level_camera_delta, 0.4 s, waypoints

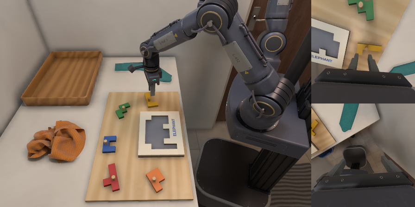R 231 440 1017, 0 100 0, 37 0 93, 110. L -17 637 739, 0 100 -1, -24 1 97, 29. Base. Camera 735, 0 70 72, 100 0 0

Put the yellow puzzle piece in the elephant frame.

R500500500 L488534509500490500500 B500500500
